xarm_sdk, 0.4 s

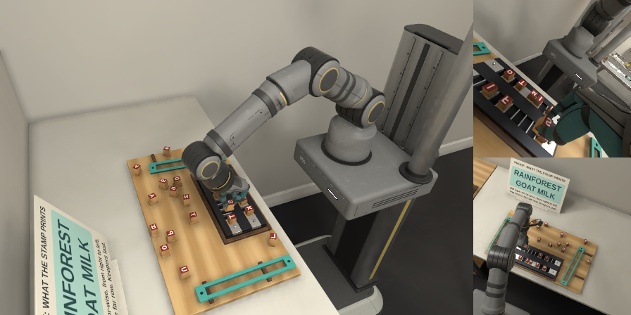R 463 70 86, 9 -14 -99, -100 0 -9, 6, tips 13 26 104, 14 51 105, 6 38 53. Base. Camera 732 646 754, -34 -70 -63, -92 40 5
arm.set_servo_cartesian([462.9, 69.6, 86.1, -174.7, -8.0, -90.7])
arm.set_gripper_position(63)
arm.move_thumb(13.1, 25.7, 104.3)
arm.move_index(13.7, 51.1, 105.2)
arm.move_middle(5.7, 37.6, 53.3)
base.move(0.0, 0.0, 0.0)

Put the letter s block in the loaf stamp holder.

arm.set_servo_cartesian([462.1, 70.1, 79.5, -175.9, -7.8, -90.8])
arm.set_gripper_position(0)
arm.move_thumb(15.4, 38.7, 100.3)
arm.move_index(14.7, 39.5, 100.9)
arm.move_middle(5.7, 37.6, 52.3)
base.move(0.0, 0.1, 0.0)
